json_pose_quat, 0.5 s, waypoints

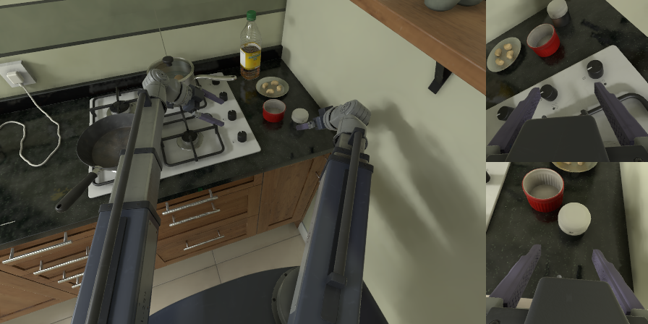R 549 -457 73, 65 1 -76, 1 -100 0, 76. L 689 -171 96, -5 -75 -66, -92 28 -25, 80. Camera 30 -25 706, 56 -20 -80, -33 -94 0
{"right": {"position": [0.549, -0.457, 0.073], "rotation": [0.003, -0.938, -0.004, -0.347], "gripper": 0.076}, "left": {"position": [0.689, -0.171, 0.096], "rotation": [0.247, 0.500, -0.762, 0.329], "gripper": 0.080}}

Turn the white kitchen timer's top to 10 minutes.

{"right": {"position": [0.611, -0.466, 0.087], "rotation": [0.050, -0.915, -0.124, -0.381]}, "left": {"rotation": [0.246, 0.500, -0.762, 0.329]}}
